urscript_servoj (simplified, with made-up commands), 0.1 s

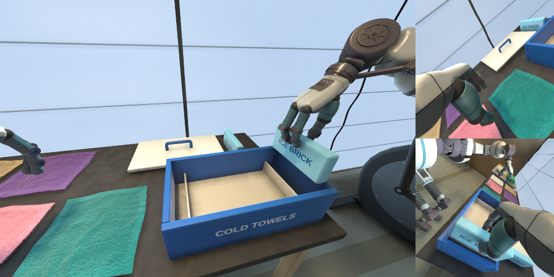R joints -6 103 62 112 136 -83 -55, 560 -351 216, -1 -2 -100, -2 100 -1, 26, tips 21 35 152, 29 81 154, 6 82 154. L joints 136 88 -72 133 90 -77 31, 563 350 191, 0 0 -100, -96 28 0, 70, tips 21 -13 154, 30 -103 155, 6 -103 154. Torso joints 254. Base. Head -11 29. Camera 275 -18 408, 86 -17 -48, -20 -98 0
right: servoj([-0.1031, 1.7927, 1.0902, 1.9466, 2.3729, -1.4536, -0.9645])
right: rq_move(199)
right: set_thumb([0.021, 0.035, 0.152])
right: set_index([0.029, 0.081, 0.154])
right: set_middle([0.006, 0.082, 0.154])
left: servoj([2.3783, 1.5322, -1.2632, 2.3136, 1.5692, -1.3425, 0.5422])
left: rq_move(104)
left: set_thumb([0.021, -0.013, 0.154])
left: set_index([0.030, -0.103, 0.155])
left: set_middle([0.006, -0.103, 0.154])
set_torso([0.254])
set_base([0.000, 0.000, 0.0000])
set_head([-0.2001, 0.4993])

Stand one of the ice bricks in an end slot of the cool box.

right: servoj([-0.1062, 1.7892, 1.0858, 1.9516, 2.3679, -1.4472, -0.9680])
right: rq_move(231)
right: set_thumb([0.024, 0.063, 0.142])
right: set_index([0.029, 0.062, 0.148])
right: set_middle([0.006, 0.072, 0.151])
left: servoj([2.3784, 1.5331, -1.2631, 2.3141, 1.5694, -1.3423, 0.5419])
left: rq_move(103)
left: set_thumb([0.021, -0.012, 0.154])
left: set_index([0.030, -0.102, 0.155])
left: set_middle([0.006, -0.104, 0.154])
set_head([-0.2013, 0.4993])
